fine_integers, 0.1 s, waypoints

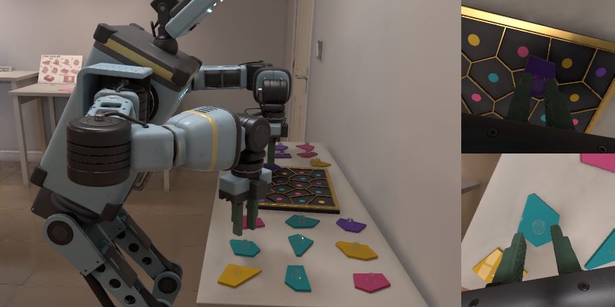R 346 -377 54, 0 1 -100, 70 72 0, 31. L 425 19 78, 0 1 -100, 9 100 1, 17. Base. Camera 334 -1221 472, -2 96 -29, 100 3 2
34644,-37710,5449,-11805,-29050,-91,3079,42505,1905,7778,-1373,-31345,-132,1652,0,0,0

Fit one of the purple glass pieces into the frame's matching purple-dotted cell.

34649,-37722,5494,-11805,-29057,-113,3079,42250,-1598,7824,-2049,-31330,-114,0,10,-2,1
